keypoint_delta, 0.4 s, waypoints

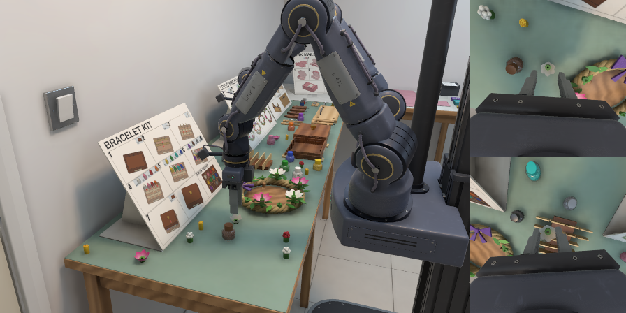R 13 439 1284, -14 99 -1, -1 0 100, 30. L 2 491 899, 0 100 0, 23 0 97, 41. Base. Camera 549, 0 36 93, 100 1 0

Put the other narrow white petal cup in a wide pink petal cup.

R500500500500500505500500496 L499534501500500499502500499 B500500500
